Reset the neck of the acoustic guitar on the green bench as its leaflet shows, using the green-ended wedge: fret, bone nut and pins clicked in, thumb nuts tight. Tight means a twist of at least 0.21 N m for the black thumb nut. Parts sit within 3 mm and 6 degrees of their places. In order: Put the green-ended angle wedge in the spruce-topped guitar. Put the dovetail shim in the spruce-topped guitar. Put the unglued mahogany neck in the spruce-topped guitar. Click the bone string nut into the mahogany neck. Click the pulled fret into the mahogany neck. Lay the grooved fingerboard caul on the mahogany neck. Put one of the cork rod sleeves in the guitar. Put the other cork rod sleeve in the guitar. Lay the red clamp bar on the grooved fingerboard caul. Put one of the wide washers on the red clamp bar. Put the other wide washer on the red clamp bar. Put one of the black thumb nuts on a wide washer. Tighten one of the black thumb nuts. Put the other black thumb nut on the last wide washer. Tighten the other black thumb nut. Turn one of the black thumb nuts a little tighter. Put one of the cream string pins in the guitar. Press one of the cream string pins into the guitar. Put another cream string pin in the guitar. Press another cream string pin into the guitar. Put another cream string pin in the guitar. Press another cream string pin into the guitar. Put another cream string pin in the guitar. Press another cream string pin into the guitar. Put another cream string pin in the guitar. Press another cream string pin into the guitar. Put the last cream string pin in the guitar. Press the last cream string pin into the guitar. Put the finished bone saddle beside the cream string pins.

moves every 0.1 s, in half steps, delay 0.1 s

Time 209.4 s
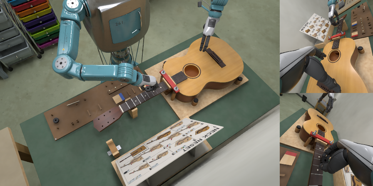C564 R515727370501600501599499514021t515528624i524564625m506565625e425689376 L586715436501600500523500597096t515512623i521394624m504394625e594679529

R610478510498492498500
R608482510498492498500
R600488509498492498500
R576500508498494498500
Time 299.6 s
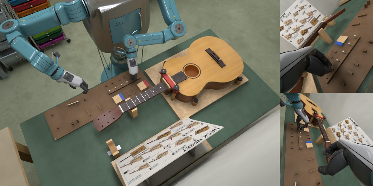C564 R424721365500600500595500468040t515519625i524574626m506574625e349681419 L488759406499600500472500596000t515460624i524445626m507447626e550715455

L500492500
hold
hold
L520488503
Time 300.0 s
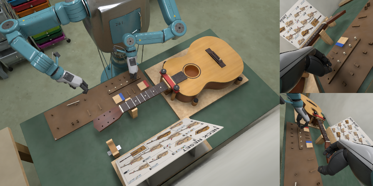C564 R424721365500600500595500468040t515519625i524574626m506574625e349681419 L488757406499600500472500596000t515460624i524445626m507447626e550713455

L542472507500498500500
L563458511500496500500
L579448514500494500500
L587442516e572464533
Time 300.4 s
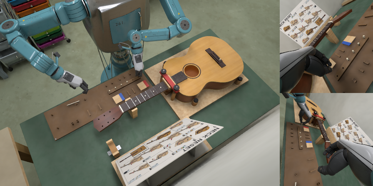C564 R424721365500600500595500468040t515519625i524574626m506574625e349681419 L500749408499600500469500595000t515460624i524445626m507447626e561710459

L589440517500496500500e571458537
L591440517500494498500
L591442517502494498500
L597454517502494500500
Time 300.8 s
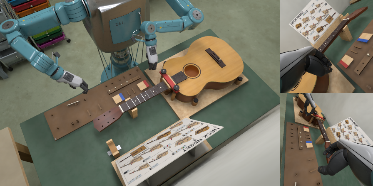C564 R424721365500600500595500468040t515519625i524574626m506574625e349681419 L517738411500600500466500594000t515460624i524445626m507447626e572703465

L603468520500494500500
L605482520500494500500e558472582
L607490520500494500500
L607494518500492500500
